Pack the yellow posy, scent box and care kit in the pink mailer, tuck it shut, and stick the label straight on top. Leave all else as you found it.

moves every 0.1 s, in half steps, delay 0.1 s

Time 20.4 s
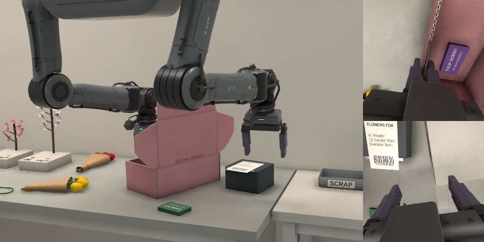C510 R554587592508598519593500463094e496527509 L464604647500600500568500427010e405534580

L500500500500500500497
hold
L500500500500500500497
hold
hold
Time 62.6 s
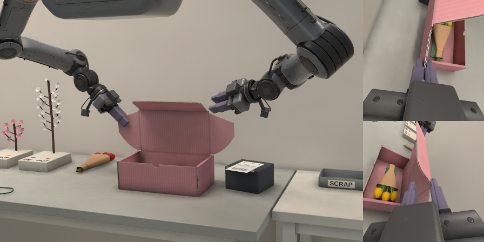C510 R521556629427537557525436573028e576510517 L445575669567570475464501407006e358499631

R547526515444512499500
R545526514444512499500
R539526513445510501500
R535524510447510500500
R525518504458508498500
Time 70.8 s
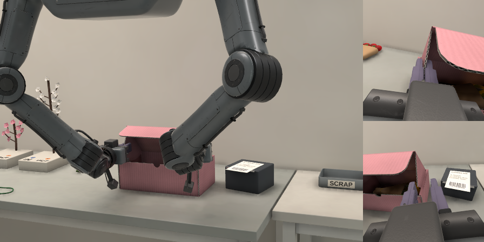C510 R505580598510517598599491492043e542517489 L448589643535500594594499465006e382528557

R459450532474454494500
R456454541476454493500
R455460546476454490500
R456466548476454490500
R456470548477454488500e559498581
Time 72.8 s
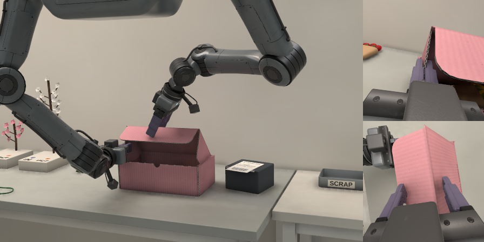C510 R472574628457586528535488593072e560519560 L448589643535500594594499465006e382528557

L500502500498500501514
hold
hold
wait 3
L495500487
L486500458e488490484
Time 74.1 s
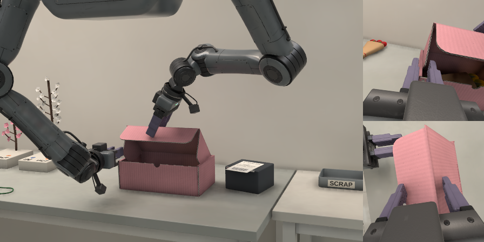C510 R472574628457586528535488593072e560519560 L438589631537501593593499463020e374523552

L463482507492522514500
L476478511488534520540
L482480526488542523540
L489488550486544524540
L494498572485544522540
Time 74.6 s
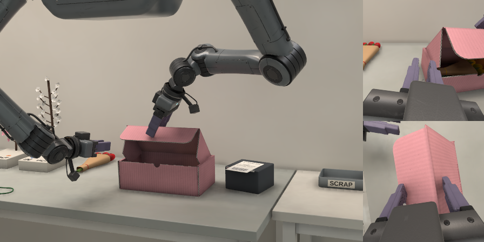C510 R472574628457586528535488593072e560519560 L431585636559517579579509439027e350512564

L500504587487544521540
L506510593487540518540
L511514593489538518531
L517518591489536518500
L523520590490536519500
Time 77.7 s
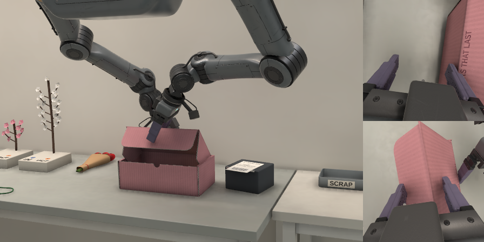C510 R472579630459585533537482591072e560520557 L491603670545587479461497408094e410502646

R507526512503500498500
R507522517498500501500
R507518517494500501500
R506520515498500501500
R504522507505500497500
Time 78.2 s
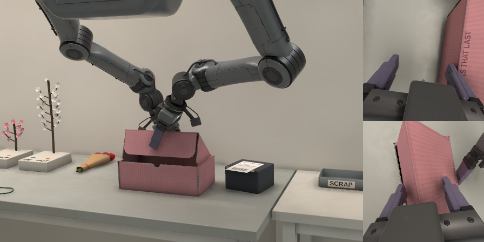C510 R474585634459585534537482591072e559520558 L490603670545587478461497408094e410502646

R502524499510502494500
R501524497513502495500
R500524496510500497500
R499522494503500498509
R498522488496500500500
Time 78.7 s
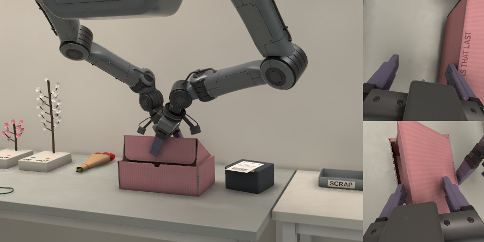C510 R474589633462583542536472589073e559521554 L490603670545587478461497408094e410502646

R495522482486500503517
R494522481477500508500
R494522481474500510519
R495520487474500510500
R497520490475500509500
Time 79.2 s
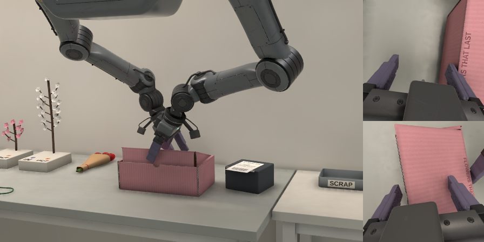C510 R472594629457586528538489592092e556522556 L490604670545587478461497408094e410503646

R498520492481500506500
R499518494487500505500
R500514496492500502500
R500510496
R500508496
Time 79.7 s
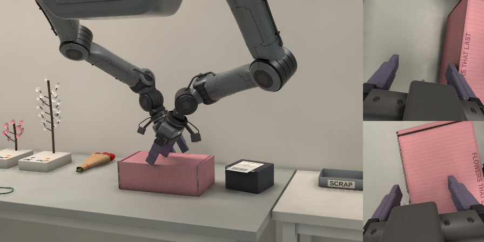C510 R472597629454586520538499593092e554522559 L490603670545587478461497408094e410503646

hold
hold
R500478496 L489478513
R506454494500500500461 L477456524
R526452493509502500500 L468452520
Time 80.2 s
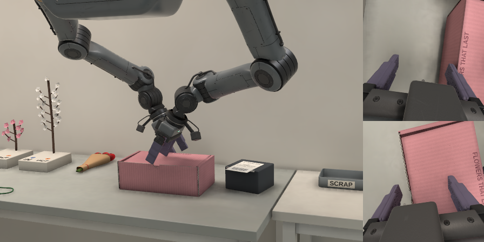C510 R472592628454587520538499593092e555522559 L488599672545587479461497408094e406500648

R550466479517504497500 L463458503
R574480463525508495500 L448456481501500497500
R586484457532510496500 L434452473503498498460
R588488449534510495500 L438458475502498499460
R587490442535512492500 L459468480502500499460
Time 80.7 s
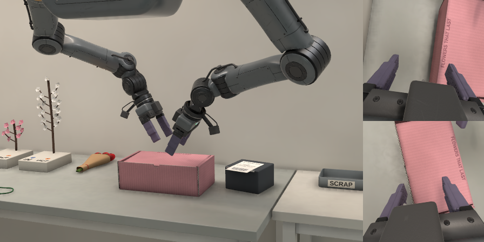C510 R492586618460581543544475587057e573514534 L473586669546587481462500408089e383496648

R581496436534516490500 L481484490502500499460
R574502427530520488500e524454400 L494496497499500498460
R565512420527526483500e501472412 L500500500497500499460
R558522419524530477500 L501500502500500500460
R548534430517532470500 L500500500500500500467
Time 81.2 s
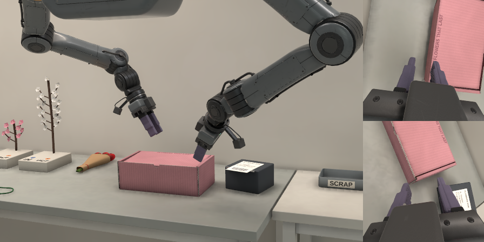C510 R510587601479571567553450569053e579504512 L471584668546587481462500407026e379496647

R543540451511536462500
R542540486506534458500
R545538516503532452500
R552530549502528451500
R554522568501524453500
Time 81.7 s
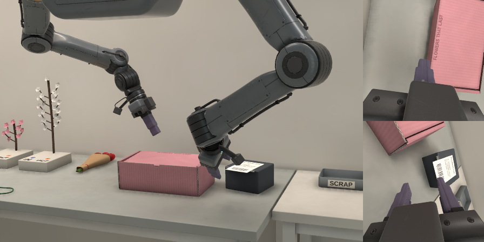C510 R523596596526564572546426549053e560517503 L471584667546587481462500408000e379496647

R549514564502518462500
R534508548501512474500
R518504524501506486500
R505502509500502496500
L500500500
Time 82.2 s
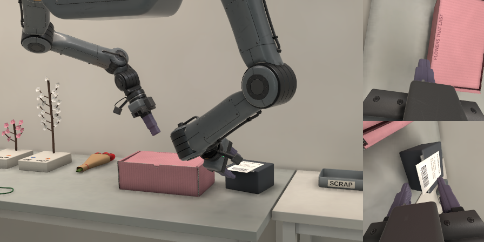C510 R533599608549553569531415543053e544528514 L471584668546587481462500408000e379496647

hold
R502500503
R512502516
R522504531e513500523
R524502535
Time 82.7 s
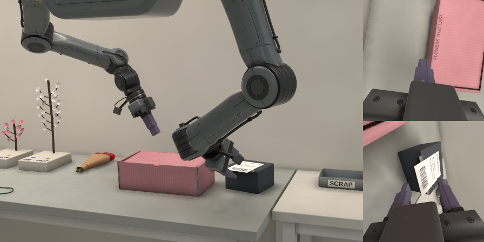C510 R534600611549553569531415543053e544528515 L471584668546587481462500408000e379496647

R519500526
R510500513
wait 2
R499500498500500500460
R499500498500500500460
R500500500500500500460
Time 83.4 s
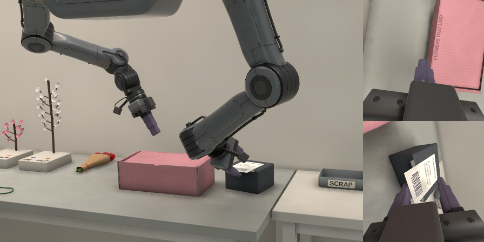C510 R538600615549553569531415543053e546528518 L471584668546587481462500408000e379496647

hold
R500500500500500500460
R500500500500500500466
hold
hold
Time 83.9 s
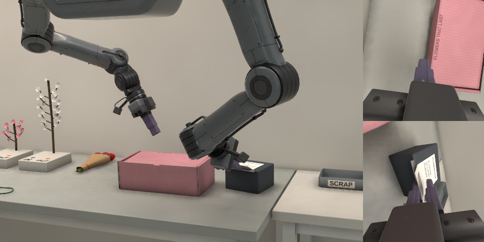C510 R538600615549553569531415543013e546528518 L471584668546587481462500408000e379496647

hold
hold
R502498503
hold
hold
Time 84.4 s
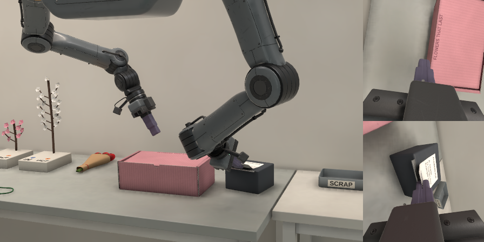C510 R537600615549554569531416543000e546528518 L471584668546587481462500408000e379496647

hold
R498476497
R493452492
R489446485
R488442486e493496467
R478442494502498499500e469500458
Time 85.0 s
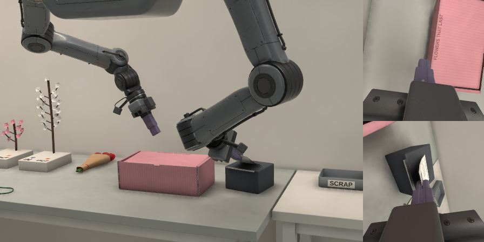C510 R536590613549554569531416543000e547526513 L471584668546587481462500408000e379496647

R465448499502496499500e453504460
R448462513501494497500e444510481
R433478528501492497500e444516506
R420486538502490499500
R412488540500488500500
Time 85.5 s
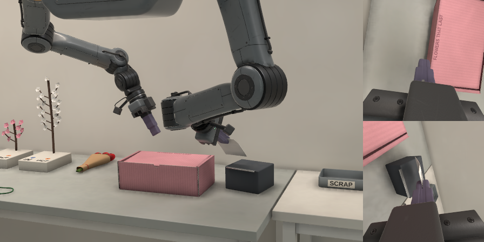C510 R524579615547553571528415544000e536528509 L471584668546587481462500408000e379496647

R410490539500488500500
R410492539502488499500
R410494539500488500500
R410496539501488502500
R411498538501490502500e450506542
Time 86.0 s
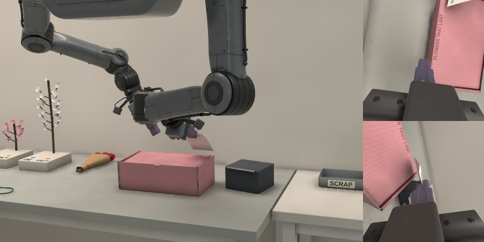C510 R500577626539552576523415547000e520533518 L471584668546587481462500408000e379496647

R417500535500490500500
R434500530
R453500519500496500500
R477500508
hold
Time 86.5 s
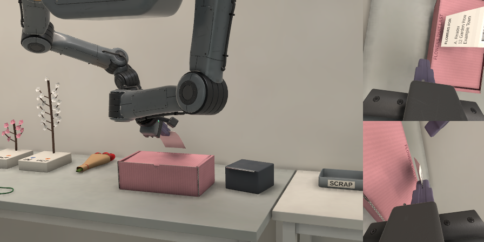C510 R479576635533552579520414548000e506533527 L471584668546587481462500408000e379496647

hold
hold
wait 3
R500502500
hold
hold
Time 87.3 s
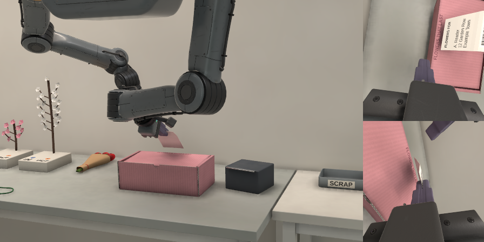C510 R479577635533552579520415548000e506533527 L471584668546587481462500408000e379496647

hold
R499512498
R498522497 L503500496
R498522497500498500500 L513504479
R498520497 L528510457
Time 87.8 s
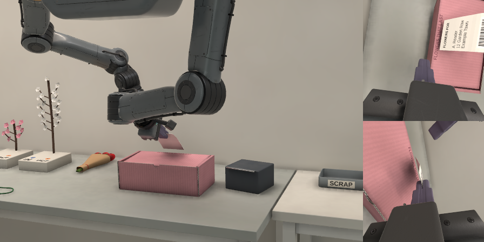C510 R479579635533552579519414548000e506533527 L471584667546587481462500408000e379496647

R499522489 L540516436
R494524485 L546516426
R494524485 L543514430
R495522487 L539514439e517518490
R496522489 L527520458
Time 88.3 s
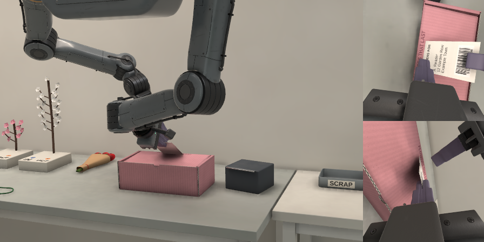C510 R478586632532552579519414548000e506533526 L482588649546587481462500408000e384503643

R494524490 L514526476
R496526493 L504532491
R497524495 L501530497
R500514496 L500524500
L500518500
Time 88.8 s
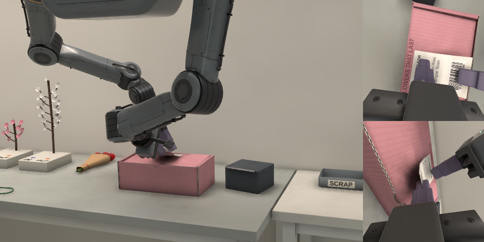C510 R477593629532552579519414548000e504533526 L485595645546587481462500408000e387506641

hold
L500506500
hold
hold
hold
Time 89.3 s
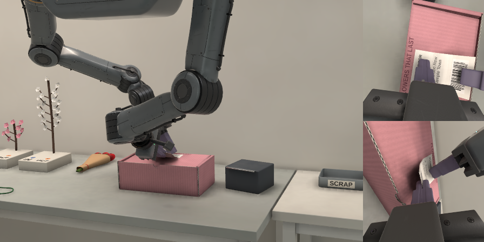C510 R477593629532552579519414548000e504532526 L485597645546587481462500408000e387506641

hold
R498500501
hold
hold
R498498501500500500515
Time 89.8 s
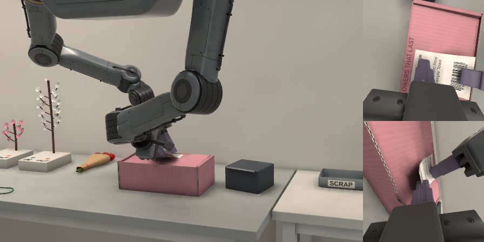C510 R477593629532552579519414548000e504532526 L485597645546587481462500408000e387506641

hold
hold
hold
hold
hold
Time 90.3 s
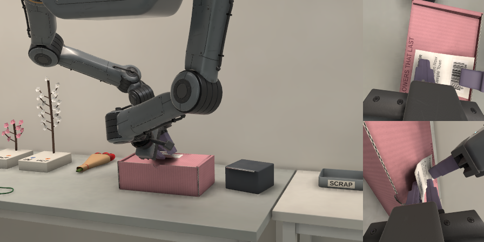C510 R476593629532552579519414548015e504532526 L485597645546587481462500408000e387506641

R501498497
R494488481
R487478461500500500540
R494472453500500500540
R508472452500500500540 L500504500
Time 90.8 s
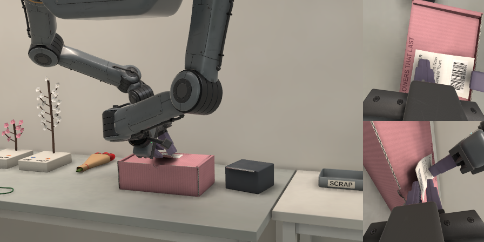C510 R474589624532552579519415548015e505532520 L485597645546586481462500408000e387506641

R534472446502500499540e531492441 L499492498
R556470441502500499540e550488429 L496482489
R571468438500500500540 L488486466
R570468440500500500539e563478433 L479500450
R554474449e542474435 L485514460
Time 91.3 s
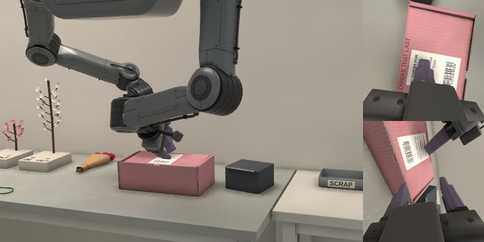C510 R486581610532552579519415548069e516529506 L484594641546587481462500407000e384506640

R540482464e529480454 L493522483
R523490485 L499516498
L501506502
R500500500
hold
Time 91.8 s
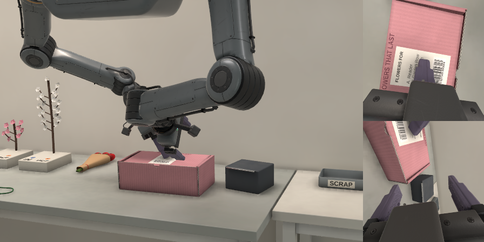C510 R495577601532552579519414548094e524525496 L482597636546586481462500408000e381508638

L499494498
L495482491
L486486467
L480500447
L484514459
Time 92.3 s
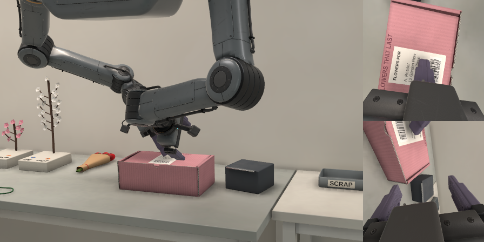C510 R495577602532552579519414548094e523525496 L480595633546587481462500408000e379507637

L494522485
L500516500
L500508500
L499508498
hold
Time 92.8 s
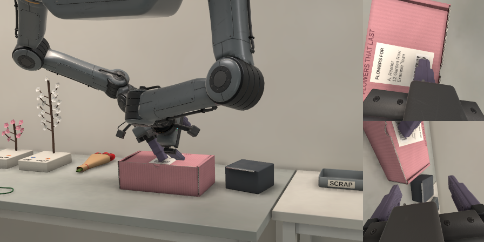C510 R495577602532552579519414548094e523525496 L478597627547586481462500408000e377508634

hold
L497482499
L491456500501498502540
L476438511500498500540e468466516
L458436519500500500540
L446434523500502500540
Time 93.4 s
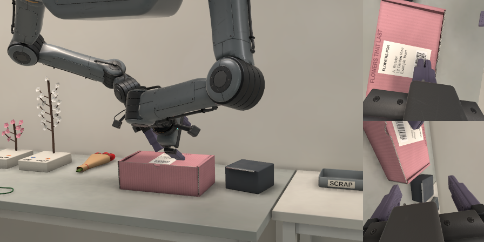C510 R495577602532552579519414548094e523525496 L473585629546587482463500407016e370502637

L444436522500502500540
L452448520500500500540
L467464514498500501540
L484484504498500501535
L497496502
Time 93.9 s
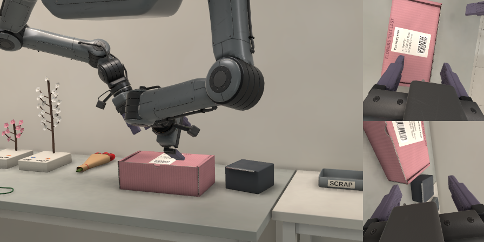C510 R495577602532552579519414548094e523525496 L462573634546587481462500407088e359492638

hold
hold
hold
hold
hold
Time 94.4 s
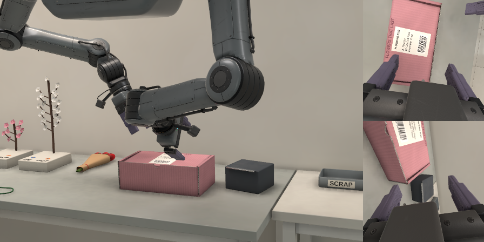C510 R495577601532552579519414548094e523525496 L462573634546587481462500407094e359492638

hold
hold
hold
hold
hold
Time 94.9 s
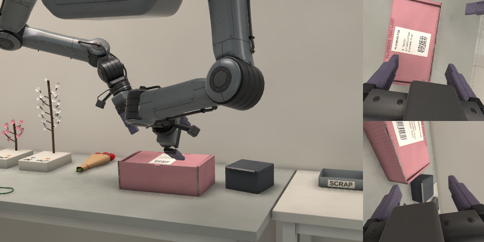C510 R495577602532552579519414548094e523525496 L462573634546587481462500407094e359492638

done
